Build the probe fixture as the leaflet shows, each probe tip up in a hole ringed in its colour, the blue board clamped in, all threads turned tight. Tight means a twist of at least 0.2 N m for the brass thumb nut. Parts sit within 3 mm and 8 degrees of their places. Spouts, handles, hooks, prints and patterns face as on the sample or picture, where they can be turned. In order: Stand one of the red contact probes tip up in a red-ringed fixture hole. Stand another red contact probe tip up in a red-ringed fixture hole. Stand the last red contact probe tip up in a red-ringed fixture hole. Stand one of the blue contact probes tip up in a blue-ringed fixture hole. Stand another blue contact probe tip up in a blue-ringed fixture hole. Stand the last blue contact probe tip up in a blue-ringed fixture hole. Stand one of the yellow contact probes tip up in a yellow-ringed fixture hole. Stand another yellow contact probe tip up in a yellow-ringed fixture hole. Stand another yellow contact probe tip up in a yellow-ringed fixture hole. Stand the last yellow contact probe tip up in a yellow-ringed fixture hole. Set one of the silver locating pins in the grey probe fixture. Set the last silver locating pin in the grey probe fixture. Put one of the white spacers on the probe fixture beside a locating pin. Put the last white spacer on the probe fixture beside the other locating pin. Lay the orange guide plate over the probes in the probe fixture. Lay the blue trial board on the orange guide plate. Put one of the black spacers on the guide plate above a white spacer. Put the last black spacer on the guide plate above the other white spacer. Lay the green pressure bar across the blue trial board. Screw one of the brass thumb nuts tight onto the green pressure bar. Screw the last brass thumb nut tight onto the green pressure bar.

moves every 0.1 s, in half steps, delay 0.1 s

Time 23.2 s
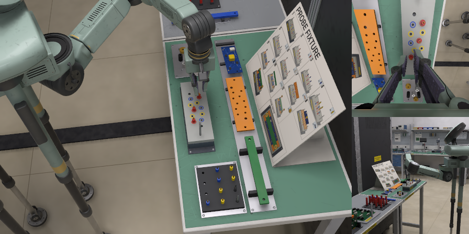C554 R505742454500600500400500491018e454700526

R518480391500506500500
R519494394500506500500
R521504390500506500500
R519512389498506499500
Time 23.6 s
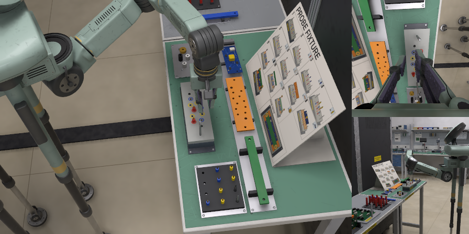C554 R508737432500600501400500496020e467695509

R518520395498506499500
R518536400498506499500
R518552406498506499500
R513572424499506497500
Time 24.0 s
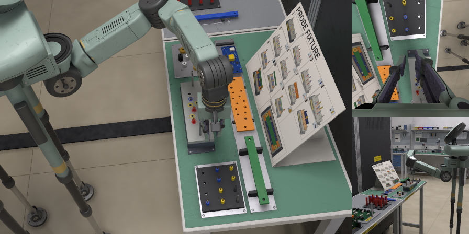C554 R512741408499600500400499500020e477695490

R511582447499506497500
R506570470498504499500
R504550488
R500524500
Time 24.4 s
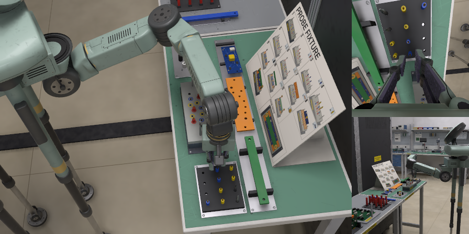C554 R514756396500600501400500504020e482702480

hold
hold
hold
R500510500
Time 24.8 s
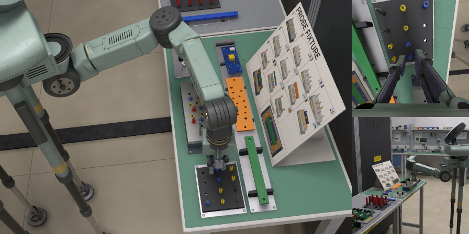C554 R514759396500600500400500504020e483704480

R500522500
R502530501
R502528501
R500520500
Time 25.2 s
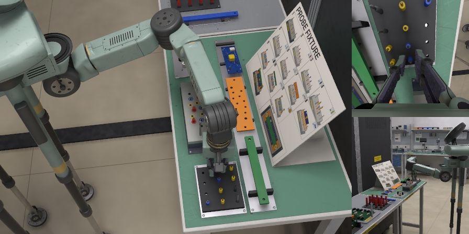C554 R515764396500600500400500504020e483706480

R500512500500500500480
hold
R500502500
hold
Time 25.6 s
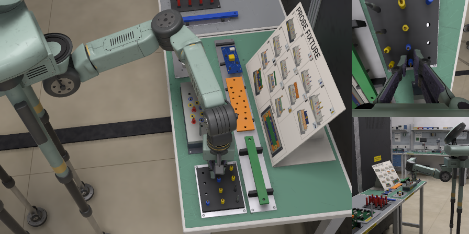C554 R515766396500600500400500504010e484707481

hold
R500490500
R500476500
R499454502
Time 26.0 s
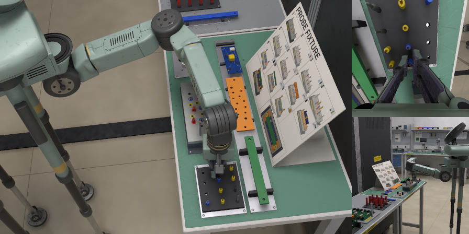C554 R515765396500600500400500504009e483707481

R498438504
R497416510500498500500
R495400520500496500500
R488400538500496500500
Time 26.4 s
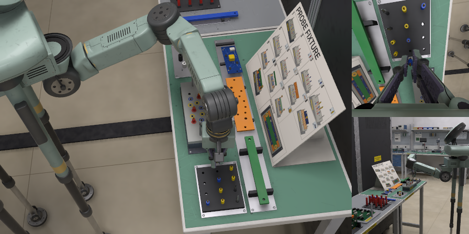C554 R514750397500600500400500503009e482701481

R482412558502494501500
R478440581502494501500e468478564
R473466596502494501500
R471494604499494502500
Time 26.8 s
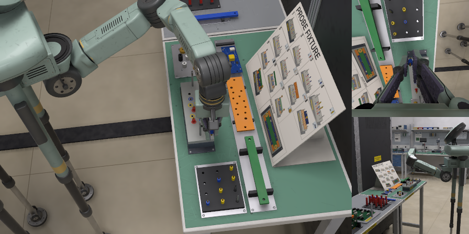C554 R510733411501600500400501499009e476692490

R470516606501494503500
R472530602501496503500
R471538599502496501500
R471544599502494501500
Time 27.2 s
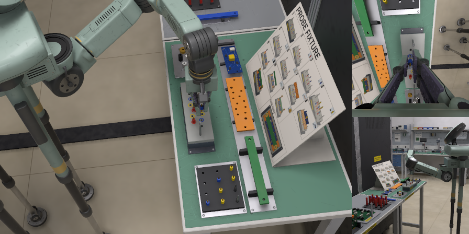C554 R504737434501600500400501496009e466695510

R472548598499494502500
R474552588499496502500
R477558578502496501500
R485552553
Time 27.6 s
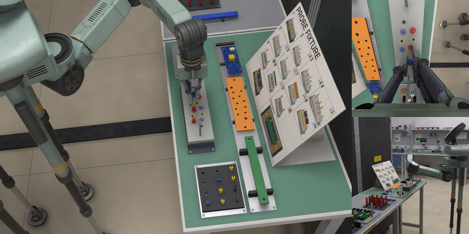C554 R498747454500600499400500492009e453702528

R493540528
R498520508
hold
R500500500500498500500
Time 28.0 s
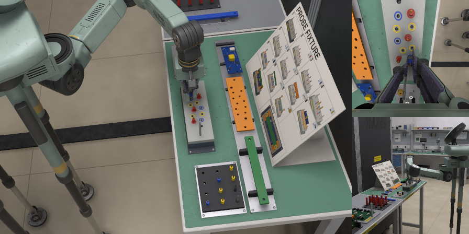C554 R497754459500600500400500491009e448707534

hold
hold
R500506500
R500512500
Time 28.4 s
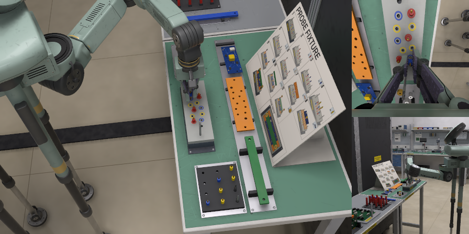C554 R497754459500600500400500490009e448707534

R500514500
R500514500
R500514500
R500516500
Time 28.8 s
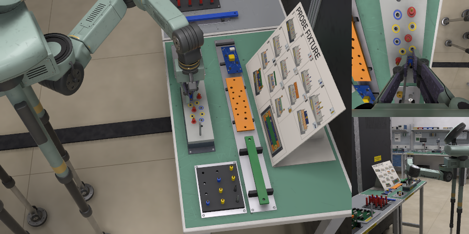C554 R497757459500600500400500490009e448708534

R500516500
R500516500
hold
hold
R500506500
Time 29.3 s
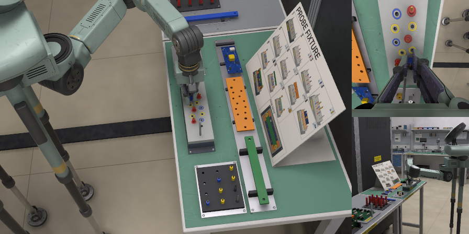C554 R497759459500600500400500490009e448709534

R500502500500500500510
R500502500500500500503
hold
R500498500
R500494500
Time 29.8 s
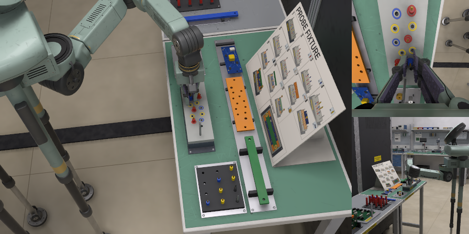C554 R497759459500600500400500490012e448709534

R500482500
R502466496
R504442484
R508426470500502500508
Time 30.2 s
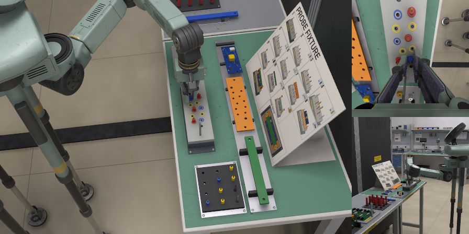C554 R497755459500600500400500490012e448707534

R515432443
R522450419500504500500
R526466403500506500500
R526480399500506500500
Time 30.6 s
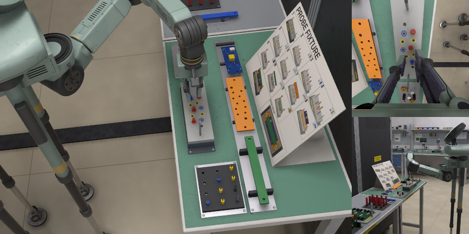C554 R500741448500600500400500492020e455699524

R526490399500506500500
R527494397
R527500400498504499500
R528506398498506499500
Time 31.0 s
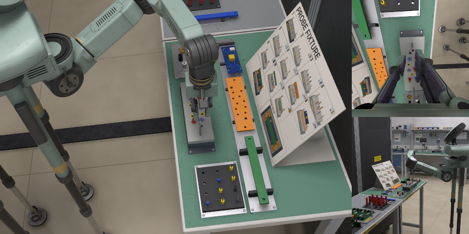C554 R505738426500600501400500496020e468694506

R528512398498506499500
R527520402499506497500
R527534406499506497500
R523548413498506499500
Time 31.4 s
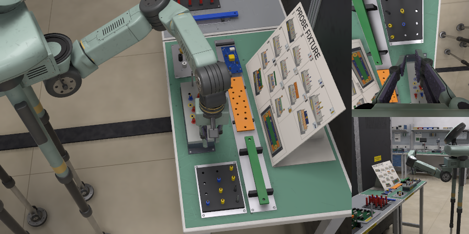C554 R511740404500600500400500500020e478694486

R520566432
R515578452498504499500
R508564475
R503544490
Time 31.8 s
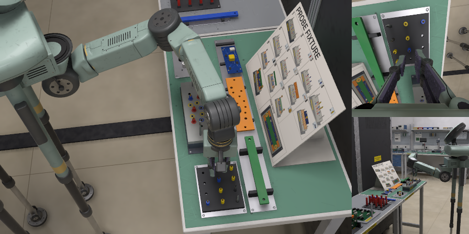C554 R515753388499600500400499503020e483701472

R501522498
hold
hold
hold
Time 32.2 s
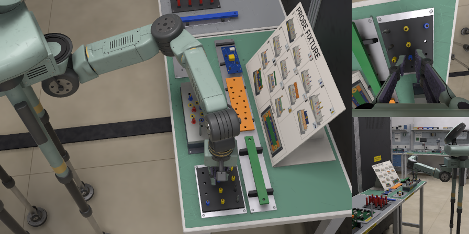C554 R515759387500600500400500504020e484704472

R499510502
R499522502
R502530501
R500530500
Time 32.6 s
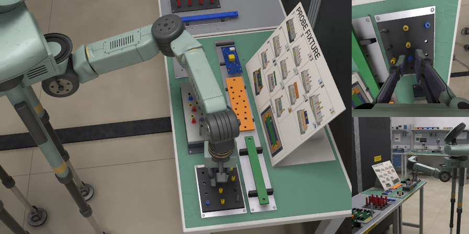C554 R515762387500600500400500504020e484705472

R500520500
R500510500500502500480
R500504500
R500504500
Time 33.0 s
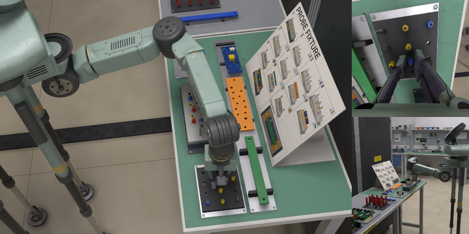C554 R515766387500600500400500505016e485707473

R500502500
hold
hold
R500490500
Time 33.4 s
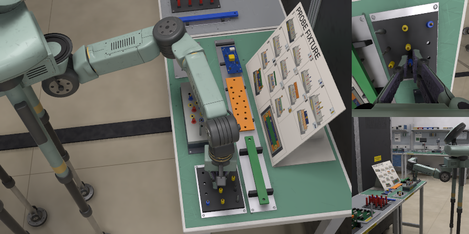C554 R515766387500600500400500505009e485707473

R500474500
R500454504
R497438514
R492426538502496501500e487468527
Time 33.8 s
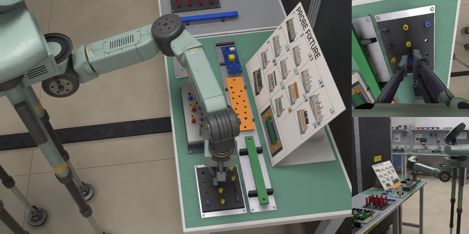C554 R515759388500600499400500505009e484705473

R489420564502494501500e480466550
R485432584500494500500
R483446597500494500500
R482462603502494501500
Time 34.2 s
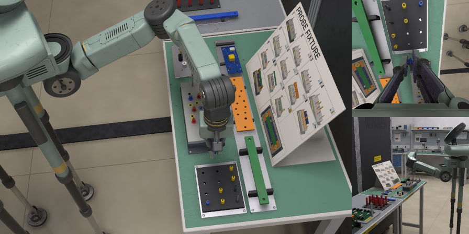C554 R513744402501600499400501501009e480697483

R482472609502494501500
R481482611501494503500
R480490613501494503500
R481506611501494503500
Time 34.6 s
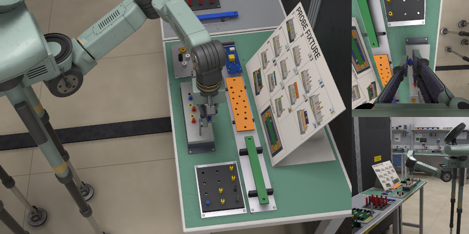C554 R509738426501600500400501496009e471695503

R482524605502494501500
R485552589502492501500
R490572564500494500500
R495570538
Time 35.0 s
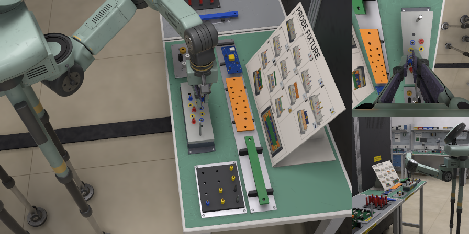C554 R505746446500600500400500491009e459699521

R497548514
R499524502
hold
hold
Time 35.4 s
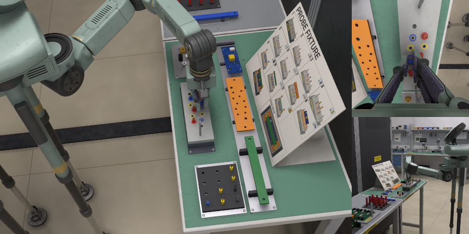C554 R505755449500600500400500491009e457704525

hold
R500504500
R500510500
R500514500
R500514500
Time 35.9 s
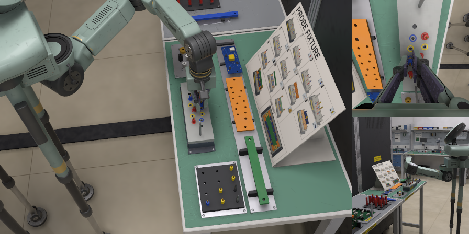C554 R505756449500600500400500491009e457705526

R500514500
R500516500
R500516500
R500516500
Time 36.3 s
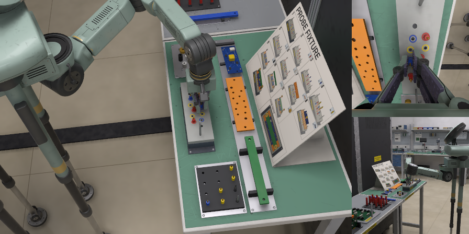C554 R505758450500600500400500491009e457706526

R500512500
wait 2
R500506500
R500502500499498502510
R500502500499498502503
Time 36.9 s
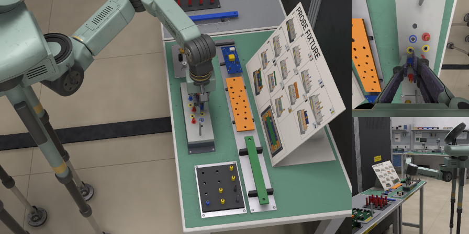C554 R505759450501600500400501491009e457706526

R500502500500500500500
R500498500
R500492500
R500480500
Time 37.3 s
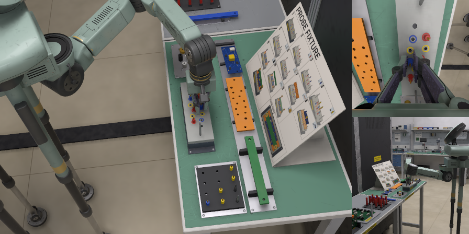C554 R505759450500600500400500491012e457706526

R501464498
R502436492
R500416482500500500508
R500414455
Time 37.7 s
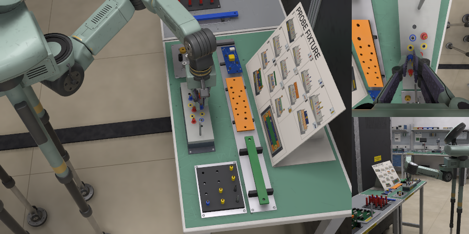C554 R505751449500600500400500490012e457702525

R502434429
R504462406
R504490397
R502510392
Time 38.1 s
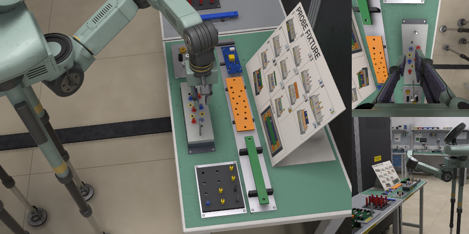C554 R505736435500600500400500490020e463694513

R503522394500500500500
R503532394
R504536397
R502540396
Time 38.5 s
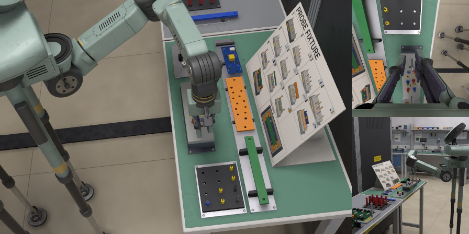C554 R506740412500600501400500491020e474692495

R503540399
R503542399
R503544399
R503544403
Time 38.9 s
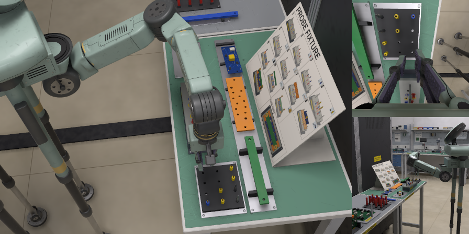C554 R506749390500600501400500491020e481695476

R502542410
R503536435
R503528463
R501516485
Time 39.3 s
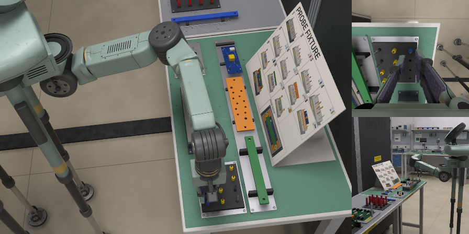C554 R507757371500600501400500491020e484700458

hold
hold
hold
R502512501
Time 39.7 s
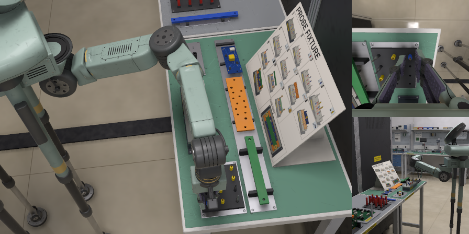C554 R507759369500600500400500490020e484701457

R500522500
R500530500
R500528500
R500520500
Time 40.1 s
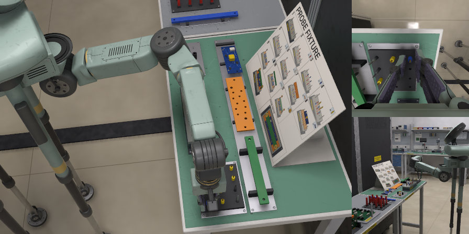C554 R507763369500600500400500490020e484703457

R500512500500500500480
R500506500
hold
hold
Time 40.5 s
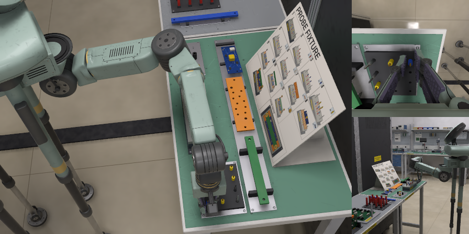C554 R507766369500600500400500490014e485705457

R500500500
hold
hold
hold
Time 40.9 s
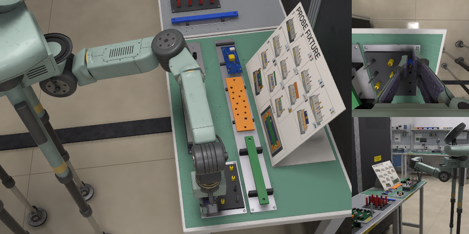C554 R507766369500600500400500490009e485705457

hold
R500488500
R501476503
R500462513
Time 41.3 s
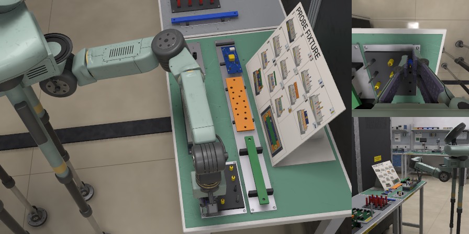C554 R507766369500600500400500490008e485704457

R499452529
R499442555
R498438577
R498442590
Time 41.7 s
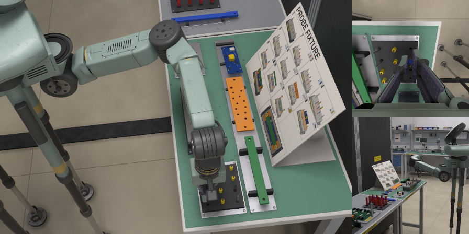C554 R507756376501600500400501491008e483699463

R496446594e481480582
R497446597
R495448596
R498452599
